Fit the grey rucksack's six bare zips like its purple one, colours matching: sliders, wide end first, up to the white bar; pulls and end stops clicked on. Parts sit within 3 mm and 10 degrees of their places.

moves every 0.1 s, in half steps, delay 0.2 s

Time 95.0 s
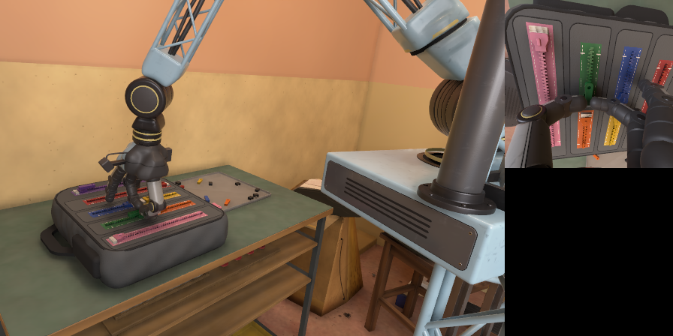C518 R444590432491599509427487567003t500485659i530595676m500511661r470595676e513424415

hold
Rt500512492m500481488
Rt500500499m500499500
Rt500499500m500501500
hold
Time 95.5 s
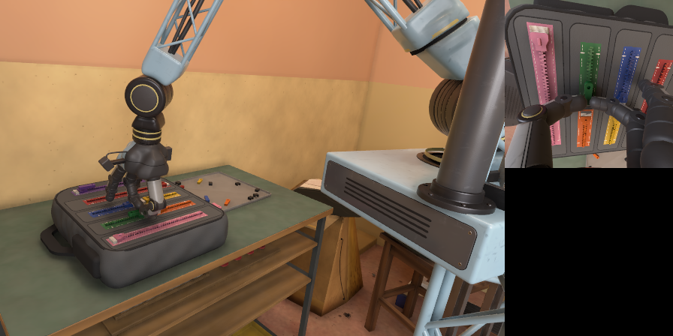C518 R444590432491599509427487567003t500485659i530595676m500511661r470595676e513424415

Rt500498500m500502499
Rt500497500i500509496m500503500r500508496
Rt500496499i500517491m500506499r500517491
Ri500517490m500504499r500517490
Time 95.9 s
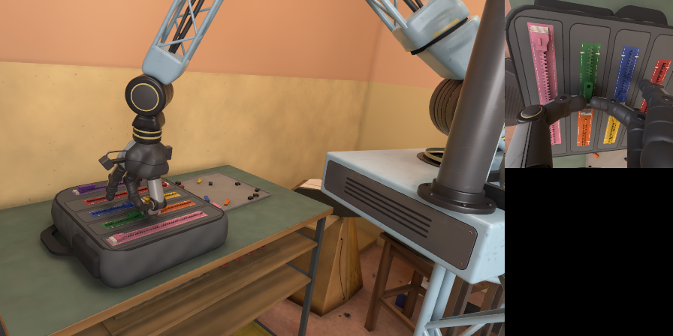C518 R444590432490599509427487567007t500483659i530596675m500513661r470596675e514424415

Rt500499499i500516489r500516489
Ri500514490r500514490
Ri500510492
Ri500506495r500506495
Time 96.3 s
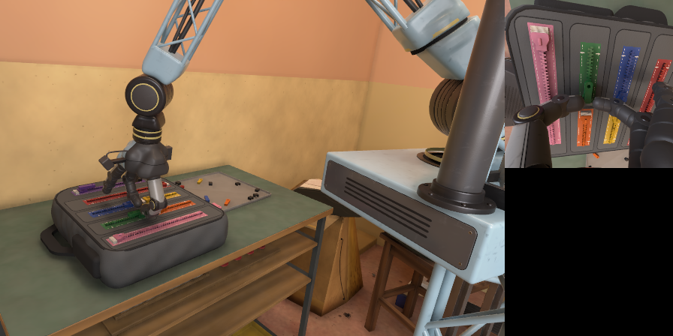C518 R444590432490599509427487567013t500481658i530618663m500517660r470618662e514424415

Ri500503497r500502498
Rr500502498
Rr500504496
R502488504
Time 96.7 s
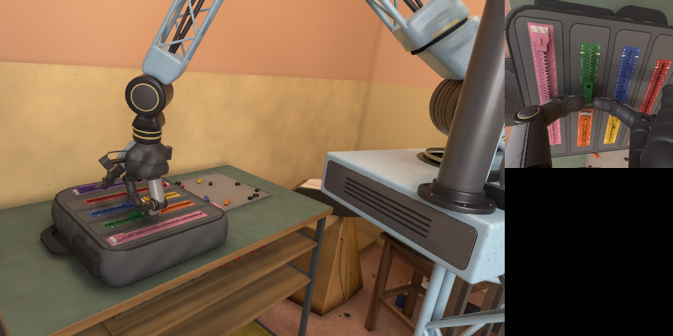C518 R444590432490599509427487567013t500481658i530624657m500517660r470622660e514424415

R503468510500498500500r500504496
R502458537500494500500t500499500m500502500r500503497
R502464577500490500500
R502480610500488500500
R504492624500486500500t500499500r500503497
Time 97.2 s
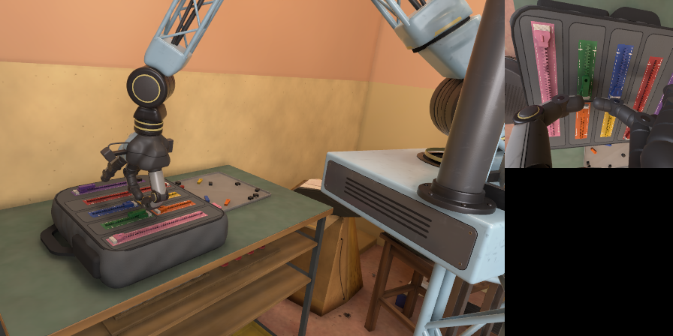C518 R444584435490599509426486566013t500481658i530624657m500517660r470621660e517421417

R505498626500484500500
R506500628500484500500
R505500629500486500500r500503497
R505500626499486502500
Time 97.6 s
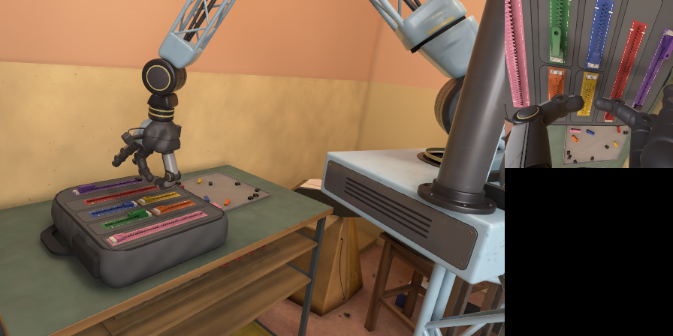C518 R445582462489599508419487557015t500480658i530624657m500519660r470620661e522423439

R505500626499486502500r500503497
R505500626502484501500r500503497
R504502624502484501500r500506494
R504510621500486500500
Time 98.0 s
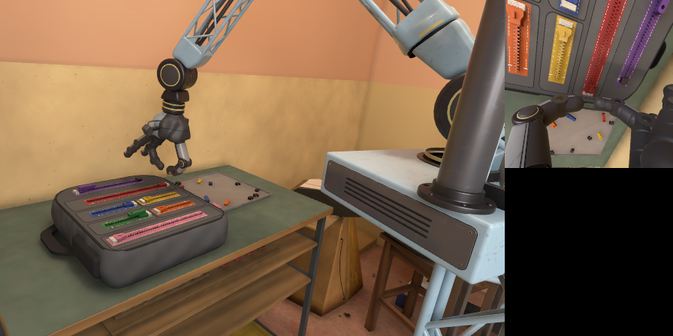C518 R446582489488599506413487548016t500480658i530624657m500519660r470618663e528428457

R505526619500488500500r500507494
R504544608502488501500
R504564588502488501500r500503497
R502580564502492501500r500503497e495574559
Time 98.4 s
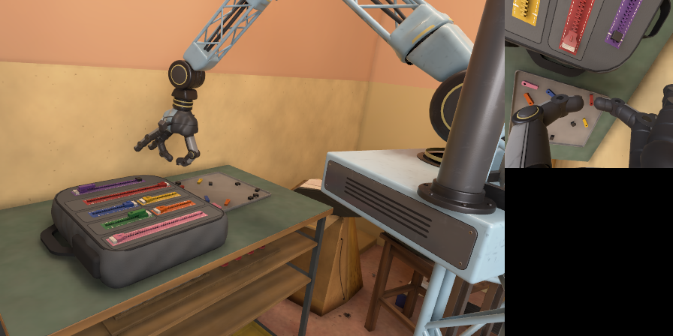C518 R447586514488599505409487538016t500480658i530624657m500519660r470621661e531439473

R500582540502496501500r500503497e490568543
R500570517e485550524
R499544504e487528508
R500520500r500505496e494510501
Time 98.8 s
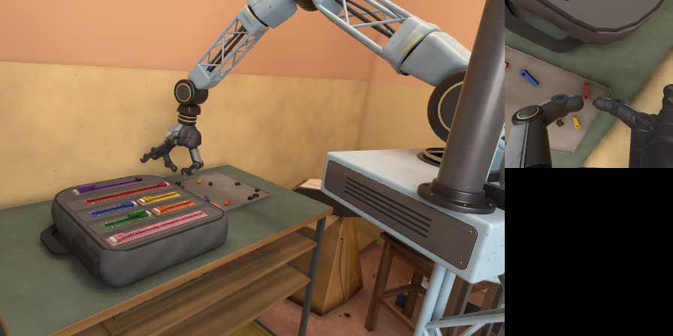C518 R447601526488599504407487534016t500480658i530624657m500519660r470621660e529453483

Re498502499
R501498498r500502498
hold
hold
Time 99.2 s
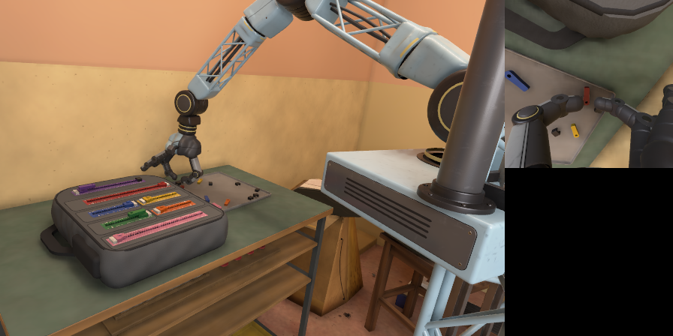C518 R447605526487599505407486534016t500480658i530624657m500519660r470625657e528455483

hold
hold
R499518502
R499536502
R499544502
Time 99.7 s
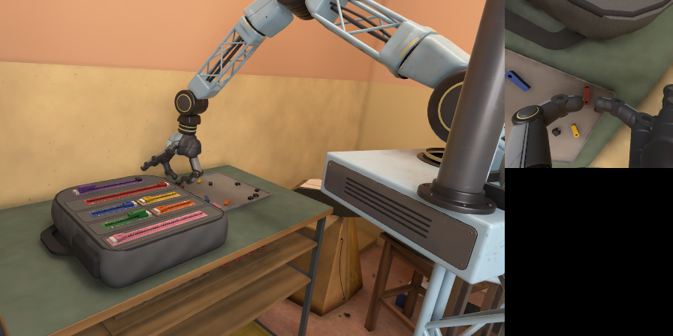C518 R447606526487599505407486534016t500480658i530624657m500519660r470625657e528455483

R499534502
R500518500
R500506500
hold
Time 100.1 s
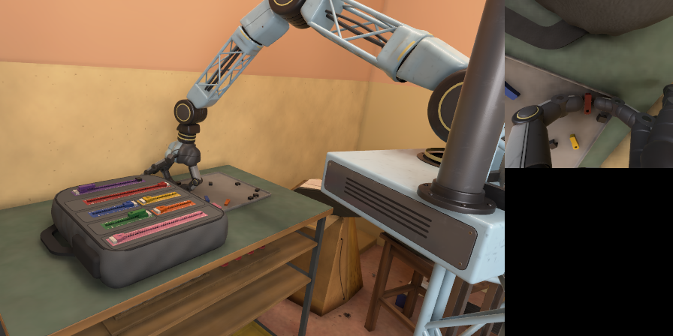C518 R447613526487599505407486534016t500480658i530624657m500519660r470625657e526460484

Rt500501501m500498500
Rt500505500m500495500
hold
Rm500495500
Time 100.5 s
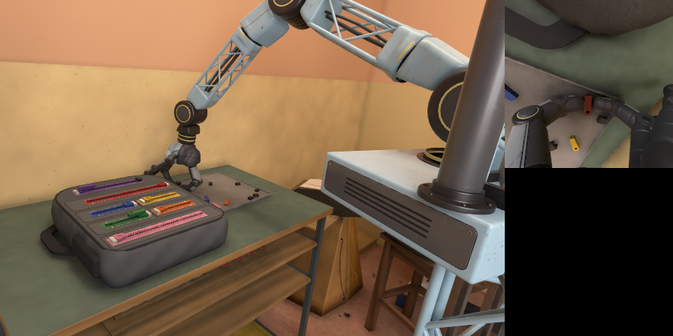C518 R447613526487599505407486534013t500481658i530624657m500517660r470625657e526460484

Rt500503500m500495500
Rt500503500m500495500
Rt500501499i500499501m500495497r500499501
Rt500501498i500497503r500497503
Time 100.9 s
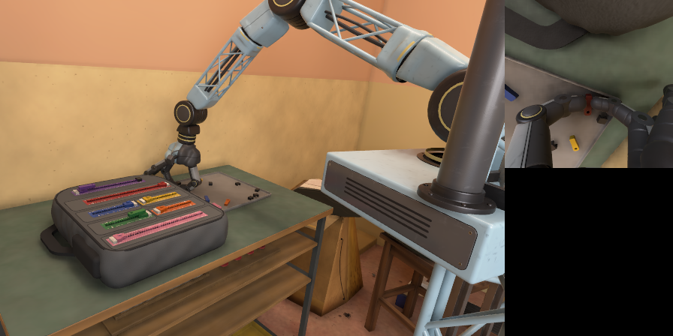C518 R447613526487599505407486534006t500484658i530624657m500513661r470625657e526460484

Rt500503498i500496504m500494497r500495504
Rt500504498i500496504r500497503
Rt500505498i500496503m500494498r500498502
Ri500499501m500493497r500497502
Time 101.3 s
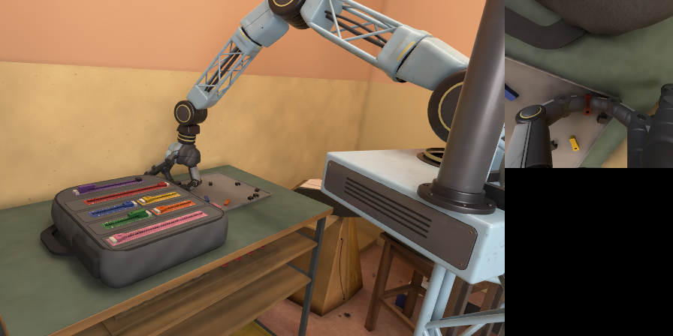C518 R447613526487599505407486534004t500484658i530621660m500512660r470621661e526460484

Rt500505497r500499501
R500500500t500506497i500498501m500492496r500499501
R500490500i500499501m500491496
R500474500
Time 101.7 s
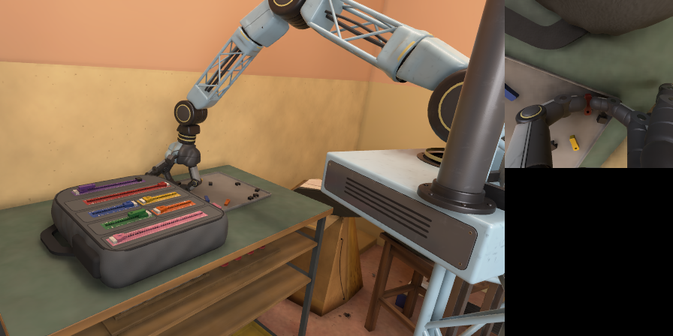C518 R447613526487599505407486534004t500484658i530619662m500512660r470618663e526460484

R500450500t500507496i500497502m500489494
R500428500t500508496i500499501m500488494r500499500
R499404494500492500500
R500388487500478500500t500509495i500498501m500487493r500499501
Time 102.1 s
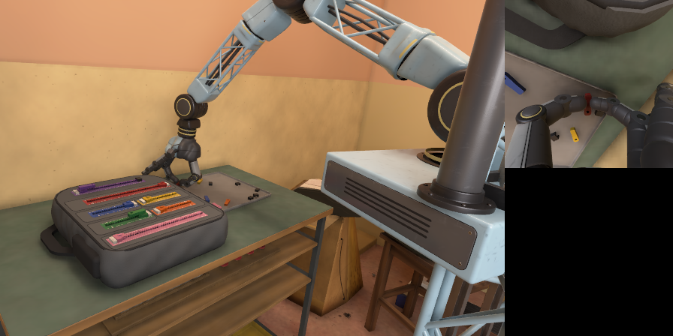C518 R447604526487599505407486534004t500484658i530617664m500512660r470618663e528454483

R500390473500450500500t500510494i500499501m500486492r500495504
R497408458498424499500
R496444449500406497500t500511494i500498502m500484491r500498501
R494476445500398497500t500511493i500499500m500484490r500499500
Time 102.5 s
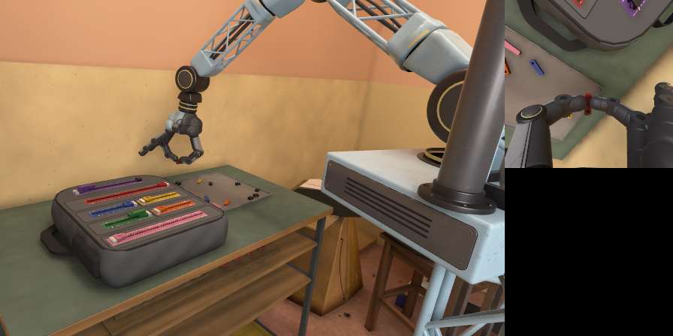C518 R447583521486599501401486502004t500484658i530617663m500512661r470614666e539441482

R493496442498396499500t500512493i500499500m500483490r500498501
R495500444498396499500i500499500m500482489r500496503
R496502442498396499500t500512492i500495504m500481489r500496503
R492502441498396499500t500513492i500493504m500481488
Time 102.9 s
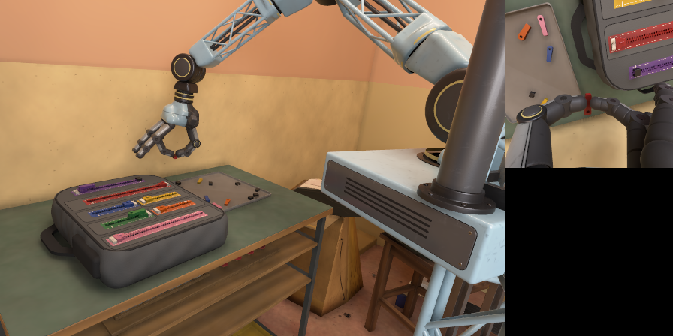C518 R446579509489599492425487435004t500485659i530615665m500512661r470612667e544444488

R493504442498398499500
R493502442498398499500t500514491i500497502m500479487r500498501
R493500442500398500500i500499501m500479486
R492500441500398500500t500515490i500498501m500478486r500498501e481532508
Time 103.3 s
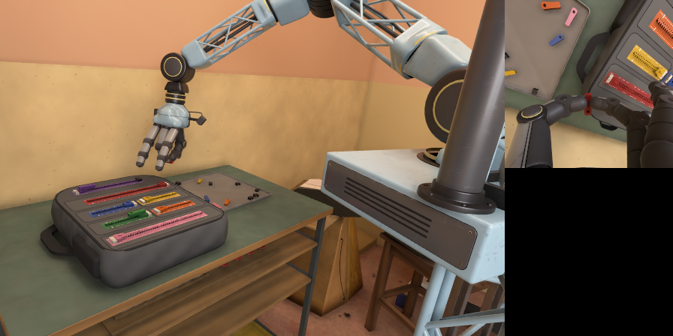C518 R444580497498599486489486402004t500485659i530608669m500512661r470609669e544451493

R492502441501400498500e479530504
R494504445500406497500i500498501m500477485r500498501
R497516460500432497500
R500528477500460500500t500516489i500498501m500476484r500498501
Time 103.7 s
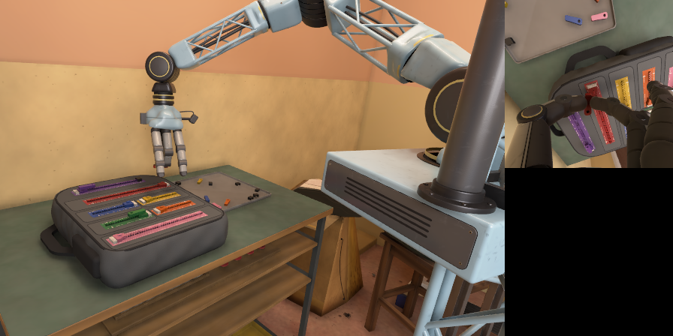C518 R443580485508599489557486419004t500485659i530606670m500512661r470607670e540457494

R500524490500484500500t500517488i500498501m500475483r500498501
hold
R500500500500500500500i500498501m500474482r500498501
hold
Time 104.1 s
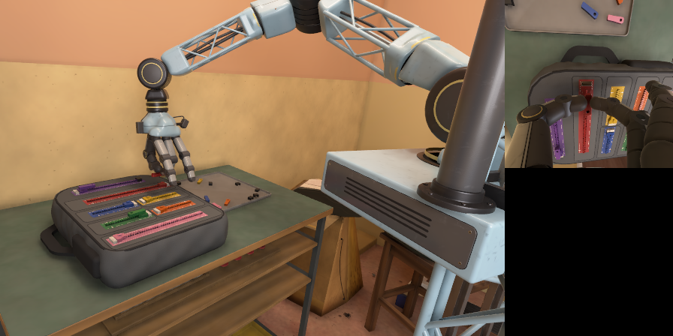C518 R443584482510599491571486431004t500485659i530604671m500512661r470604671e537460494

Rt500518487i500498502m500473481r500498501
Rt500519486m500472480r500498501
hold
Rt500520486i500498501m500471479r500498501
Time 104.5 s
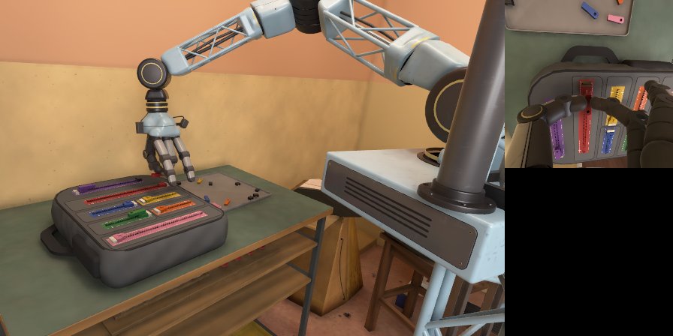C518 R443584482510599491571486431004t500485659i530603672m500512661r470603672e537460494

hold
Rt500520485i500498501m500470478r500497502
R500502500t500521485i500498501m500469477
R500516500
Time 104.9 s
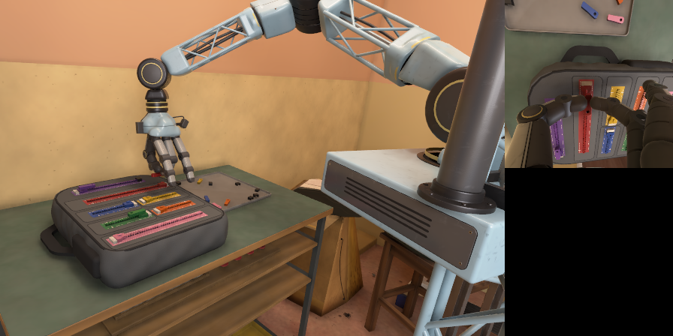C518 R443584482510599491571486431003t500485659i530601674m500512661r470601673e537460494

R500532500502500501500t500521484i500498501m500468476r500498501
R500536500
R502530501t500522483i500497501m500467474r500498501
R502526501
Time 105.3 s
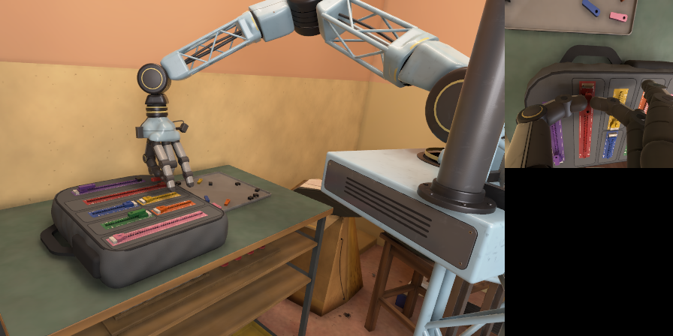C518 R443588482510599491571487431003t500485659i530599675m500512661r470599675e536462494

R502530501i500498501m500465473r500498501
R502530501
hold
Ri500498501r500498501
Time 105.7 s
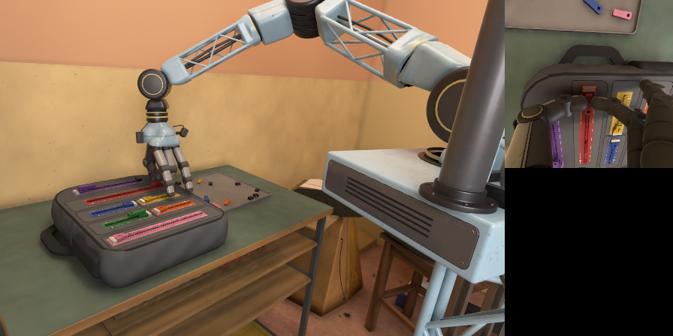C518 R443591483509599491571488430004t500486658i530596676m500513660r470596676e535463494

R503526500
hold
R503518500
R503508500
R503498500
R503492500
R502492501
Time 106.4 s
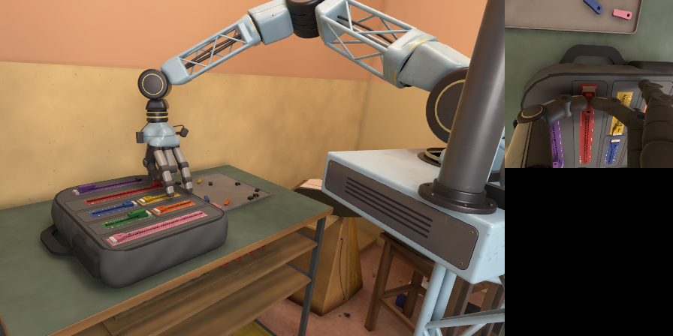C518 R443590482509599491571487430004t500485658i530595676m500513660r470595676e536463494

R500494500
hold
hold
Rt500513492m500480488
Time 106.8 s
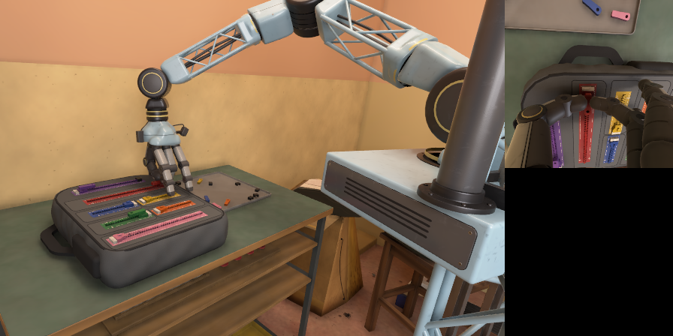C518 R443590482510599491571487431003t500485659i530595677m500512661r470595676e536463494

Rt500500499m500499500
Rt500499500m500501500
hold
Rt500498500m500502499
Rt500497500i500507497m500503500r500507497
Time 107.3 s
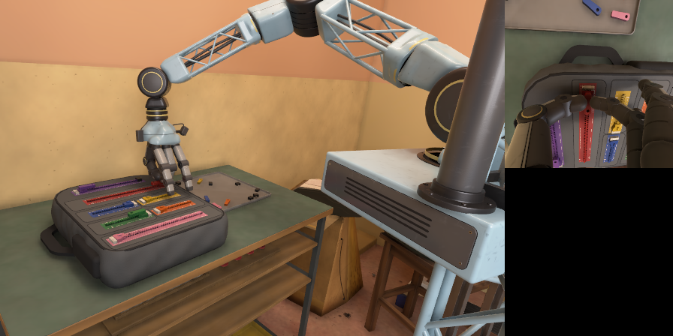C518 R443589482510599491571487430004t500484659i530595677m500512662r470595676e536462494

Rt500495499i500517491m500505499r500517491
Rt500497499i500518489r500518489
Rt500499499i500515490r500515490
Ri500513490r500512491
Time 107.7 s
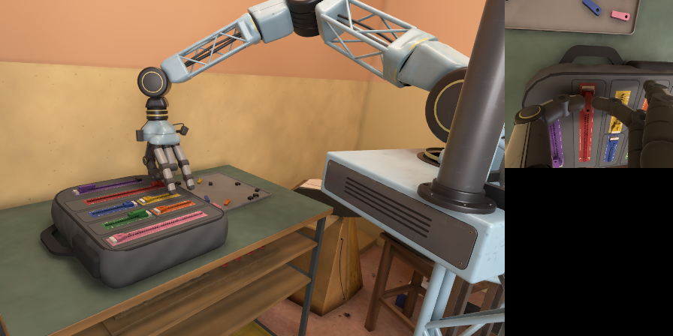C518 R443589482510599491571487430012t500481658i530609669m500516661r470609669e536462494

Ri500511491r500511491
Ri500508494
hold
Ri500502498r500502498
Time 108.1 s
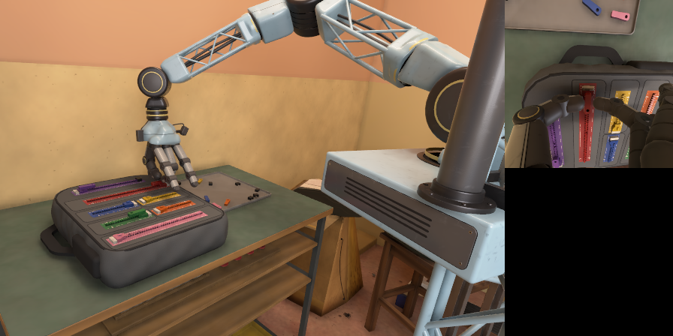C518 R443589482510599491571487430013t500481658i530622659m500517660r470622659e536462494

hold
R502488504
R506468509500502500500
R516458535499510502500t500497500m500503500
R534464571499522502500t500496500m500504500
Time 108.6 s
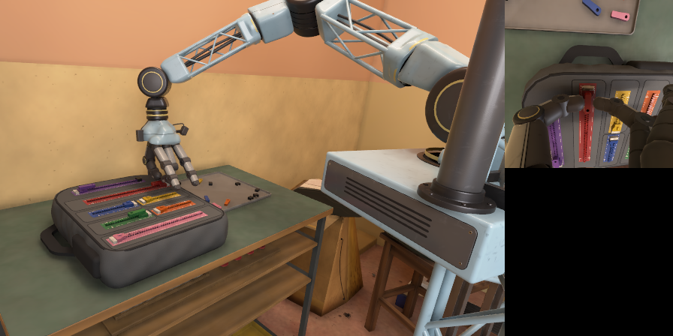C518 R443589483510599491571487431013t500481658i530624657m500517660r470624657e536462494

R550480603500532500500e560492533
R556492615498534499500
R556500618498534499500
R555500619500536500500
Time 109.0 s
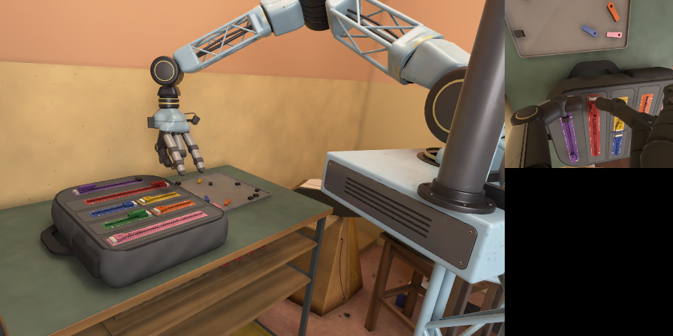C518 R451581498507599490558487419020t500477658i530624657m500521660r470624657e548458499

R555502617500536500500
R556508615500534500500
R552524610500532500500
R547542601500530500500
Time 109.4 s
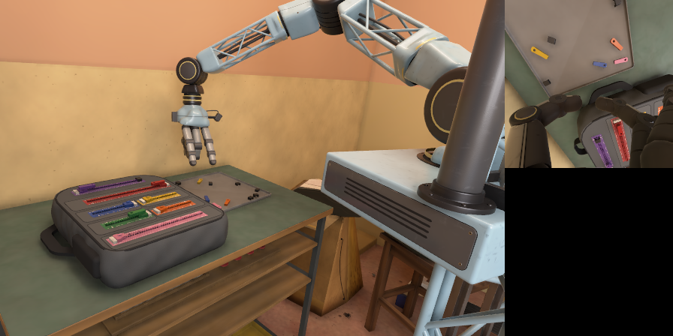C518 R462582523505599487536486408021t500477658i530624657m500521660r470624657e558460505

R540564583500526500500
R529584562501518498500
R519586537503512500500e499558522
R506574515
